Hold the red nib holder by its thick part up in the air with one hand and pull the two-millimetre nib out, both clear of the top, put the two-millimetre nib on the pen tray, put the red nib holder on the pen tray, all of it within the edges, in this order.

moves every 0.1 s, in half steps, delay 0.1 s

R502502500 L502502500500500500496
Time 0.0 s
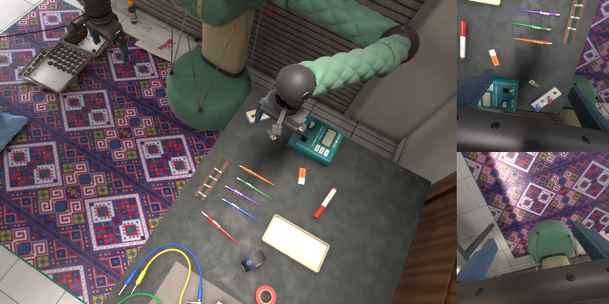C565 R427715437500600500420500560110e340676525 L550709364500600500420500560110e649692431

L497506494498496500500
L488512486496490501490
L478520477496482499500e483484484
L469526471494474499492e476484477
L462532464492470499500e474482476
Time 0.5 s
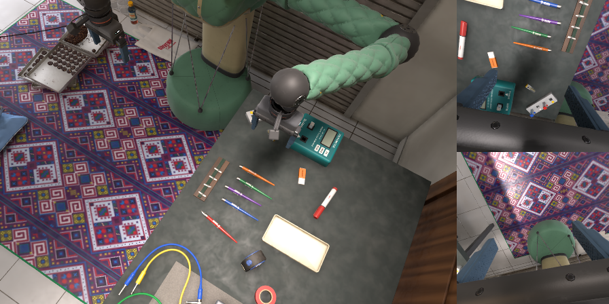C565 R427715437500600500420500560110e340676525 L545713360501600497413503549092e646689428

L459532460490468500492e469480473
L459534458490466500500e467476473
L459534460490466500492e465470473
L459534462490466500500
L459536460488466500492e461482470
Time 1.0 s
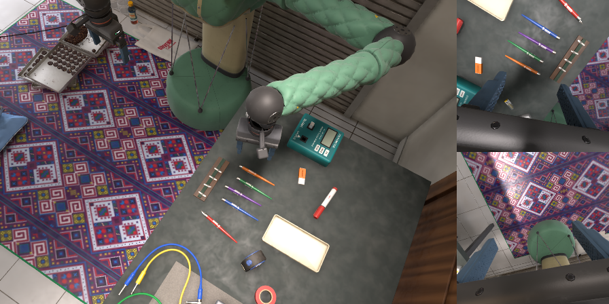C565 R427715437500600500420500560110e340676525 L533721349505599489402507519076e636682421

L461538460488466500500e461492470
L461540462490466500492e454484469
L461540462490466500500
L462540464490466500492
L464540465488466500500
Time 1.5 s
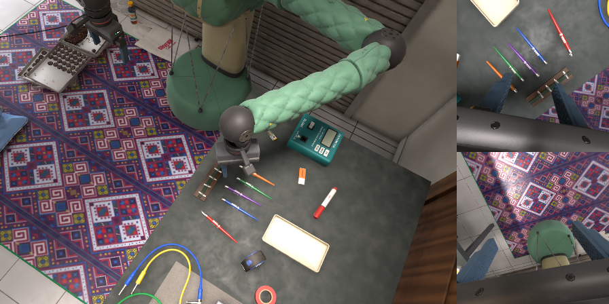C565 R427715437500600500420500560110e340676525 L522731338511598482401508486052e624678412

L464542465488468500492
L466544465490466500500
L466546467490466502492e451508469
L467548469490466500500
L471552470490466500496
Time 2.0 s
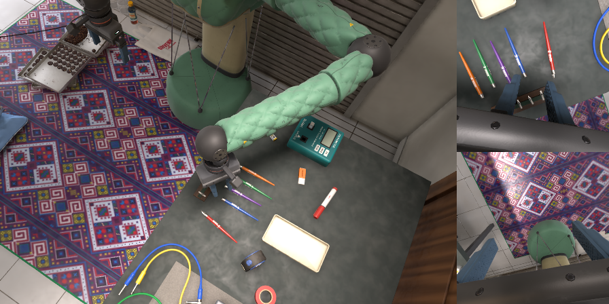C565 R427715437500600500420500560110e340676525 L512743329518596477411506455036e610678404

L473552472488466500500
L476554476488466500500
L479552481490470500500
L483550484492472499500e454504481
L488550490494478499500e459502484
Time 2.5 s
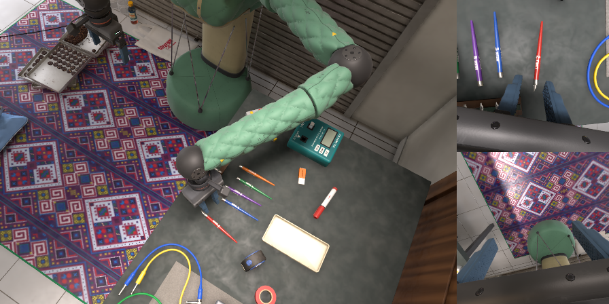C565 R427715437500600500420500560110e340676525 L505757323526593475428502430032e597680398

L492550491496486501500
L497544494
R504500499 L499536496498498500500
L500524500
L500510500
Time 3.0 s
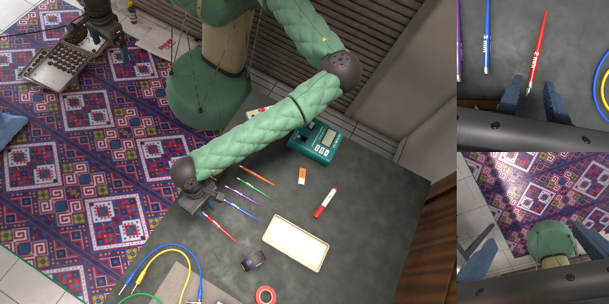C565 R427715437500600500420500560110e340676525 L503768321528593475433500425032e593683396

hold
hold
hold
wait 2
L506504499
hold
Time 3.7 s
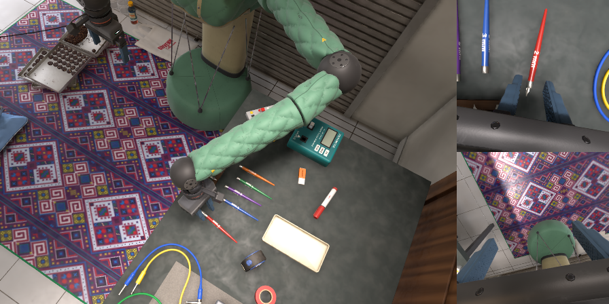C565 R427715437500600500420500560110e340676525 L503768321528593475433500426032e593683396

hold
L502502502
hold
L502504502500500500495
L500518502
L501532504500500502492
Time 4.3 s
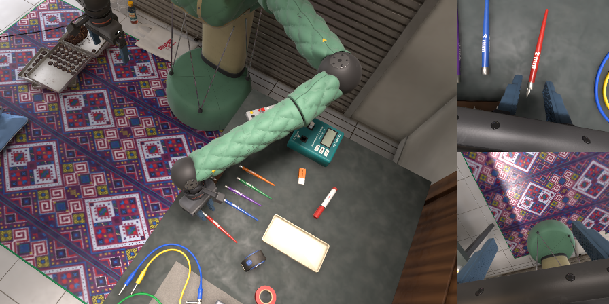C565 R427715437500600500420500560110e340676525 L503769321528593475433500426027e593684396

L500538502
L502532500500500500500e489504496
L502524500e487498496
L500516502
hold
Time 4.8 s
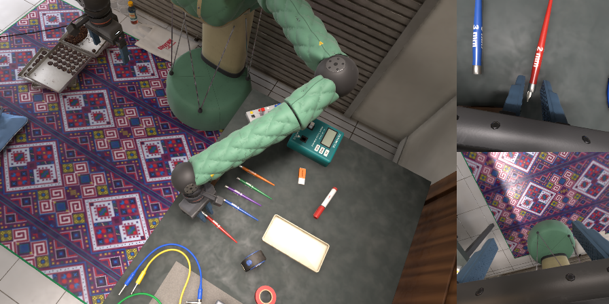C565 R427715437500600500420500560110e340676525 L503776321528593475433500425024e591685395

hold
L504502501500500500476
hold
L502502500
hold
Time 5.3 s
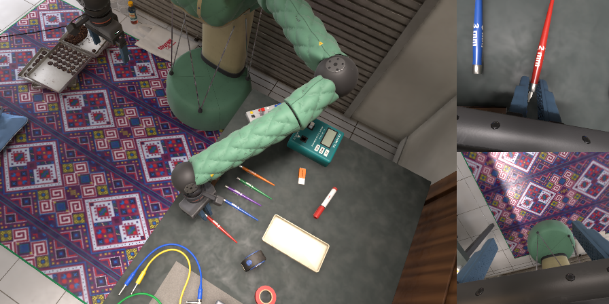C565 R427715437500600500420500560110e340676525 L503776322528593475433500425011e591686395

R504502499500500500496
R509502491500500498500 L504490501
R518504475499498492489 L505470503
R530508459500498486500 L505456507500506502500
R538512447501496482490 L504452514500514502500
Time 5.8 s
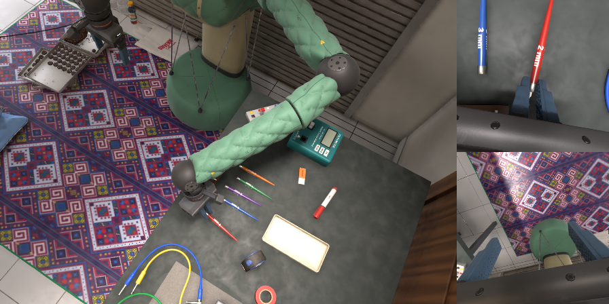C565 R430716432506600500420505559099e342679521 L504771322527593475432500427010e594684396

R546514434500496478500 L505454517503524504500
R552514423498496474491 L503458520505532503500e535482517
R556514418498496474500 L503462522505536503500
R558514420498494472491e540542445 L502466526503536506500
R556514422498494472500 L502470528503536506500
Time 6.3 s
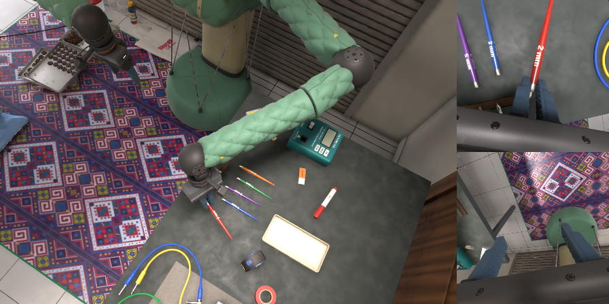C565 R444719412529596501420524556071e351690507 L504760328516594471414499449010e604682401

R556514422498496472491 L504468528503536506500
R556512422498496472500 L503466530505536505500e537496518
R558514422498496472490 L503468532505538505500e535496519
R558514422498496474500 L505470532503536504500
R560516421500496472491 L505474534503536504500
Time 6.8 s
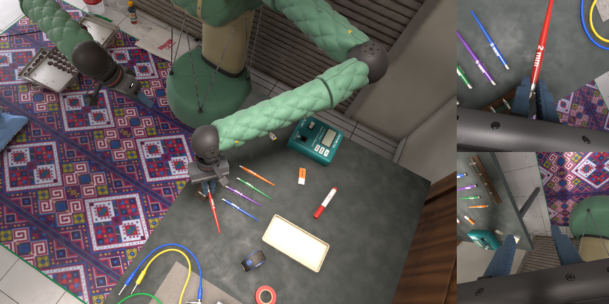C565 R458723390552585502427544552052e364703493 L504751336502596471402496481010e616682406

R561514423498496472500 L503472534505538505500
R559516426498496474491 L503474534505536505500
R561516425498496472500 L504472536503536506500
R563516427498496472496 L506474538503536504500
R564516431498496472500 L504474538505536503500e523504515
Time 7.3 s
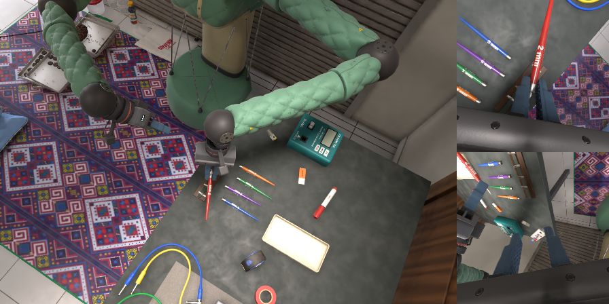C565 R474726369573569504439562549030e384716479 L505743345489596475401492515010e626686412

R565516435498496474500 L502476538505536505500e521498515
R562518442498496476500 L502476538505536505500e518502513
R559516450498496478500 L504478536503534504500
R554516461499498480500 L503480534503530504500
R548514474499498482500 L502484528503524504500
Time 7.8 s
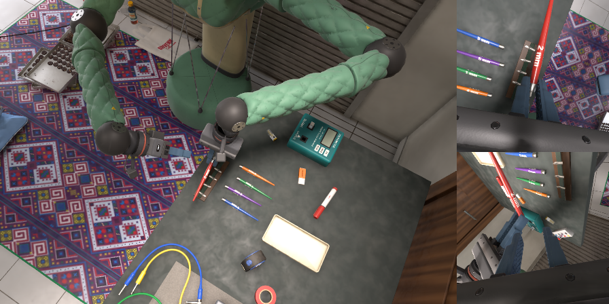C565 R490731354586551507452575546030e408723469 L506737354478596484412488545010e632687416

R538512486498498486500 L502486522502518502500
R532510495498500490500 L499488518502514502500
R518506499499500494500 L498494514500510500500
L499498508500504500500
hold
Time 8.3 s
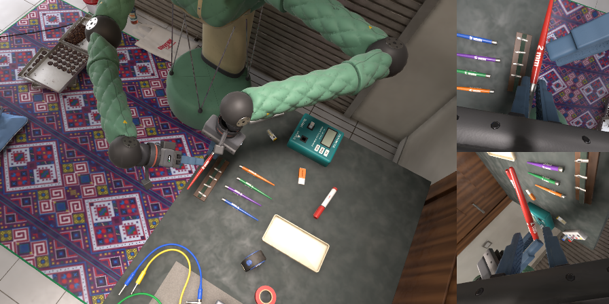C565 R497733351590544508458579545030e415726467 L506735358476596488418486555010e634688418

L500500502
hold
R501500504
R501500504
L497498505
hold
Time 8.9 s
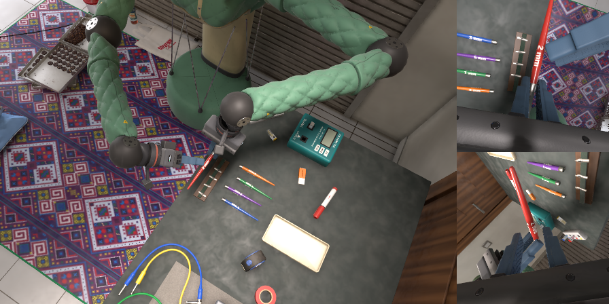C565 R497733351590544508458579545030e415727467 L506735358475596488418486555010e634688418

hold
hold
R511506504500500500495
R523512504500500500492
R527514506
R523512504500502498500
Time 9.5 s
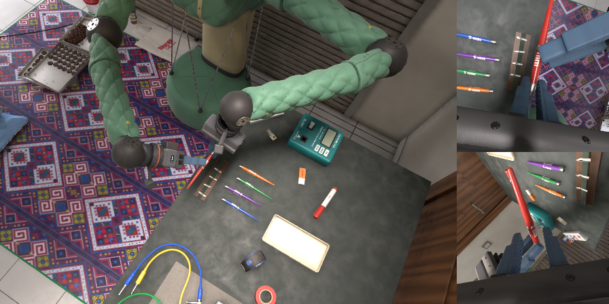C565 R501735352590544508458579545022e417728467 L506735358475596488418486555010e634688418

R517508505
R511504504500500500500
L499498504
R501500504
hold
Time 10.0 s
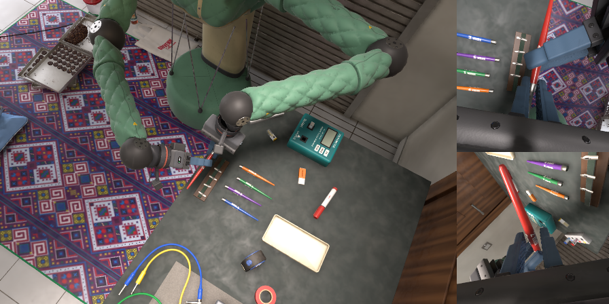C565 R504737352590543507458579546022e417729467 L506735358475596488418486555010e634688418

R501500504500500500478
R500500502
hold
hold
hold
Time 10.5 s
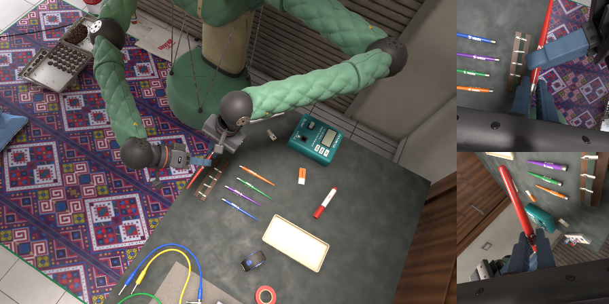C565 R504737352590543507458578546010e418729467 L506735358475596488418486555010e634688418

hold
L500500502500500500514
hold
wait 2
L501496504500500502500
L503488508503498508500
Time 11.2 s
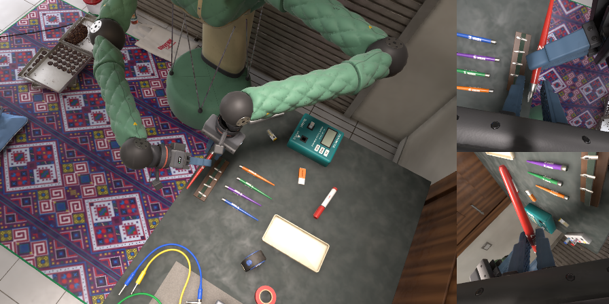C565 R504737352590543507458578546010e418729467 L506735358475596488418486555024e634688418

L506484509508496515500
L508486509512494522500
L508492509515492528500
L509496509517492530500
L509498509517492530500
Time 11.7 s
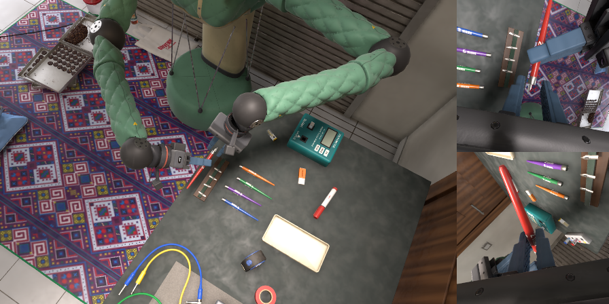C565 R504737352590543507458579546010e418729467 L508732360461592495419468549024e640693422

L509500507517492530500
L509500507517492532500
L509500509517492532500
L509500509517492530500
L509500509517492530500
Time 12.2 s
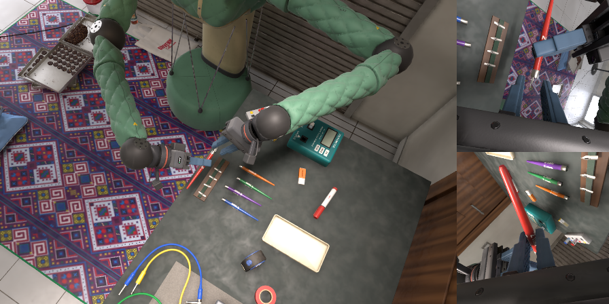C565 R504737352590543507458578546010e418729467 L510732361435576505430437534024e650701431

L509502509515492530500
L509502507515492528500
L507500505514494524500
L507502505511494520500
L505502503509494517500
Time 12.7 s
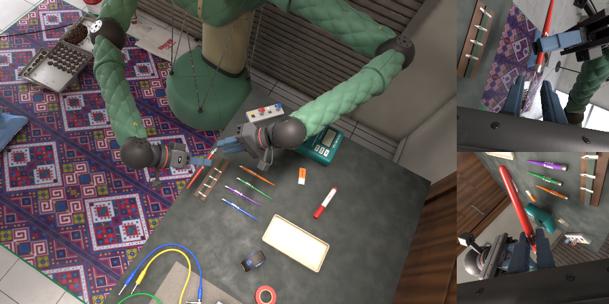C565 R504737352590543507458578546010e418729467 L513732362418556510446418520024e655705438

L505500503506496513500
L503500504504498510500
hold
hold
hold
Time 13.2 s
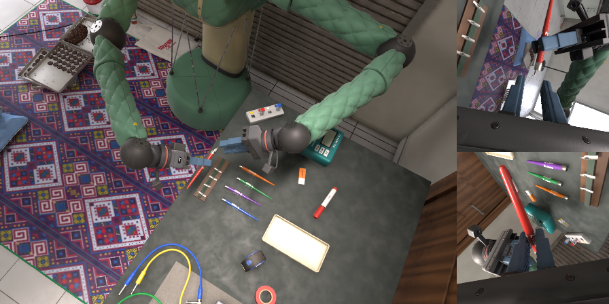C565 R504737352590543507458578546010e418729467 L514732363413548509453413515024e657706440

hold
hold
R499498506
hold
R499500504
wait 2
